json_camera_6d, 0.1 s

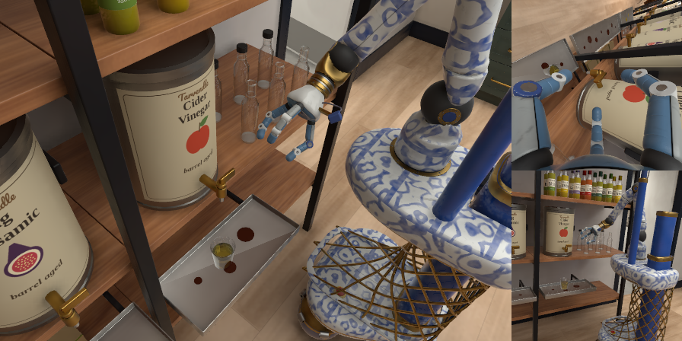R 44 -63 845, -62 78 -2, -74 -60 -31, 81, tips 0 -49 147, 42 24 146, -42 24 146. Camera 1000, 5 -69 -73
{"arm": {"position": [0.044, -0.063, 0.845], "rotation": [0.257, 0.178, -0.950, -0.738, -0.598, -0.312], "gripper": 0.081, "thumb": [0.000, -0.049, 0.147], "index": [0.042, 0.024, 0.146], "middle": [-0.042, 0.024, 0.146]}}

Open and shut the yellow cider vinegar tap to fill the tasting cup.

{"done": true}
